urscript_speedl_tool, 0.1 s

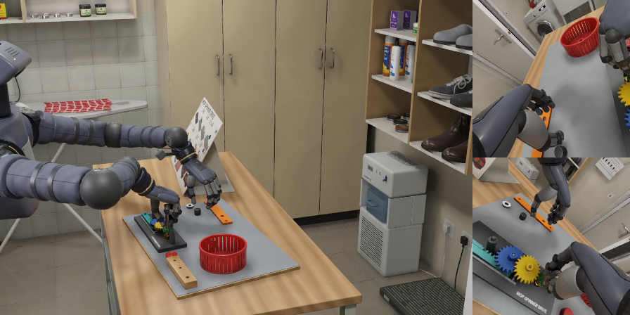R -214 751 1618, 4 100 2, 88 -5 47, 2, tips 15 36 124, 24 52 126, 6 55 125, -10 43 56, -22 41 51. L -119 751 1761, 0 100 0, -83 0 56, 45, tips 15 -17 124, 21 -77 126, 4 -77 125, -12 -78 122, -27 -80 109. Base. Camera 828, 0 32 95, 100 1 0

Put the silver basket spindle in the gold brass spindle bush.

speedl(in_tool([0.000, 0.000, 0.017, 0.00, 0.00, 0.00]), a=5) # right
rq_move(255) # right
set_thumb([0.000, 0.000, 0.000]) # right
set_index([0.000, 0.000, 0.000]) # right
set_middle([0.000, 0.000, 0.000]) # right
set_ring([0.000, 0.000, 0.000]) # right
set_little([0.000, 0.000, 0.000]) # right
speedl(in_tool([0.000, 0.000, 0.000, 0.00, 0.00, 0.00]), a=5) # left
rq_move(135) # left
set_thumb([0.000, 0.000, 0.000]) # left
set_index([0.000, 0.000, 0.000]) # left
set_middle([0.000, 0.000, 0.000]) # left
set_ring([0.000, 0.000, 0.000]) # left
set_little([0.000, 0.000, 0.000]) # left
set_base([0.000, 0.000, 0.00])
